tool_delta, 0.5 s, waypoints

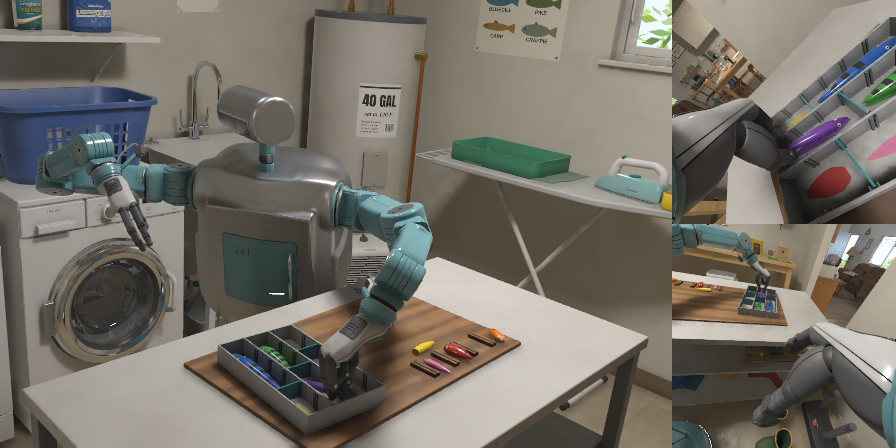R -379 523 1462, 45 88 13, 27 0 -96, 96, tips 15 -12 123, 21 106 124, 4 106 125. L 47 628 1039, -2 100 1, 74 1 68, 0, tips 16 -36 124, 16 -54 125, 7 -45 62. Base. Camera 674, 2 31 95, 100 -7 0

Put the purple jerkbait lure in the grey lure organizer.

L500500500500500500502t500503500i499496500m500500501 B500500500
